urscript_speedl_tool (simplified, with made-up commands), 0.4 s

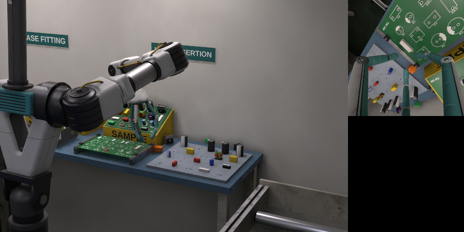R -120 727 2023, 16 98 -15, 25 11 96, 45, tips 0 -28 199, 25 15 199, -26 15 199. Base. Camera 1604, 0 30 95, 100 0 0

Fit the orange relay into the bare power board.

speedl(in_tool([-0.092, 0.088, 0.043, -0.04, 0.35, 1.01]), a=5)
rq_move(193)
set_thumb([0.000, -0.002, 0.001])
set_index([0.003, 0.001, 0.003])
set_middle([-0.001, -0.002, 0.003])
set_base([0.000, 0.000, 0.000])
